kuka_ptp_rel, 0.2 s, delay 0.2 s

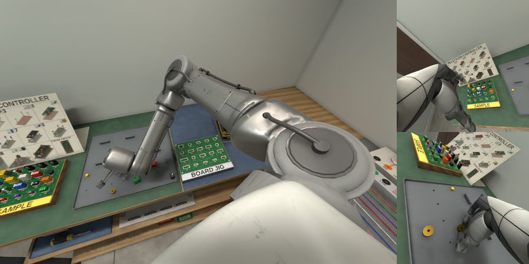R joints 84 28 -117 108 25 -58 117, 574 41 15, -1 0 -100, 96 28 -1, 14, tips 16 29 122, 18 72 123, 7 47 80, -11 44 71. L joints 52 73 -16 127 73 -100 54, 580 346 417, 0 0 -100, -100 0 0, 104, tips 9 10 133, 25 -112 135, 6 -113 135, -11 -113 131. Torso joints 822. Base. Head -39 48. Camera 117 -48 639, 51 -42 -75, -63 -77 0

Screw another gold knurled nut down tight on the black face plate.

R: GRIP(12.0)
R: SET_thumb({thumb_x 0.1, thumb_y 2.8, thumb_z 0.0})
R: SET_index({index_x 0.2, index_y -3.0, index_z 0.2})
